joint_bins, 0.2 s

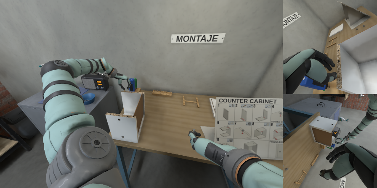R joints 73 23 -55 131 61 -85 10, 334 122 286, 77 29 -57, -35 94 1, 30, tips 12 17 105, 17 60 105, 3 60 106. L joints 57 112 -84 66 -35 68 88, 361 655 229, 7 -7 -99, -94 33 -9, 12, tips 12 -28 103, 20 -53 105, 5 -53 105. Torso joints 321. Base. Head 53 31. Camera 70 70 592, 49 68 -54, 80 -60 -4

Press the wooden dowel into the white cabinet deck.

128 128 128 128 128 128 128 95 128 128 128 128 128 128 128 128 128 128 129 129 128 126 129 129 60 128 130 129 128 127 128 128 127 128 128 128 128 128 128 128
